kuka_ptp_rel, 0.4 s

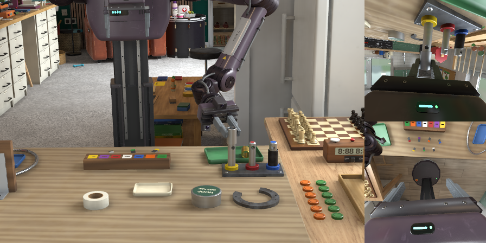R joints 155 14 -116 127 -42 45 -152, 308 -7 360, 0 0 -100, 0 -100 0, 110. L joints 85 42 -141 97 26 -66 -68, 616 267 117, 91 24 -34, -26 97 -1, 27. Torso joints 792. Camera 2217 -13 615, -96 9 -28, 10 100 -2

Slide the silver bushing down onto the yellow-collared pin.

R: PTP_REL {A1 0.11, A2 0.04, A3 0.05, A4 -0.07, A5 -0.04, A6 0.20, A7 -0.04}
L: PTP_REL {A1 -6.41, A2 -1.36, A3 2.57, A4 -5.11, A5 5.06, A6 1.56, A7 -3.95}
L: GRIP(0.2)
SET_torso({t1 -1.1})
